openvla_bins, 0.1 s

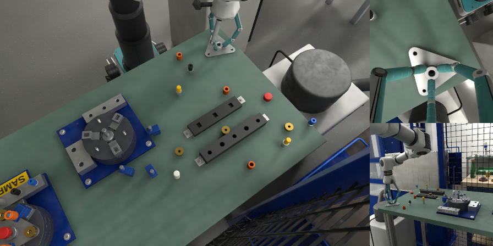R 116 -271 911, 0 40 92, 47 -81 35, 23, tips 0 -17 199, 15 10 199, -15 9 199. Base. Camera 742, -1 -41 -91

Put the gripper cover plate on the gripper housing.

123 130 119 128 127 125 12 128 128 128 128 128 128 128 128 128 128 128 128
